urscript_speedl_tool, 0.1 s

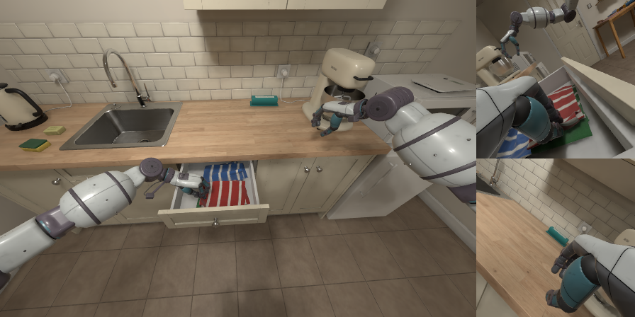R 363 403 595, -10 97 23, -33 -25 91, 37, tips 21 29 153, 30 87 154, 6 86 154. L -164 649 406, 33 94 3, -94 33 -7, 0, tips 21 -43 155, 30 -61 154, 6 -61 154. Base. Head -5 45. Camera 1448, 0 71 71, 100 0 0

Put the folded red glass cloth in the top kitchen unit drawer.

speedl(in_tool([0.000, 0.000, 0.000, 0.00, 0.00, 0.00]), a=5) # right
rq_move(176) # right
set_thumb([0.000, 0.000, 0.000]) # right
set_index([0.000, 0.000, 0.000]) # right
set_middle([0.000, 0.000, 0.000]) # right
speedl(in_tool([0.000, 0.000, 0.000, 0.00, 0.00, 0.00]), a=5) # left
rq_move(236) # left
set_thumb([0.000, 0.130, 0.010]) # left
set_index([0.002, -0.130, 0.010]) # left
set_middle([-0.001, -0.081, -0.001]) # left
set_base([0.000, 0.000, 0.00])
set_head([0.00, 0.00])
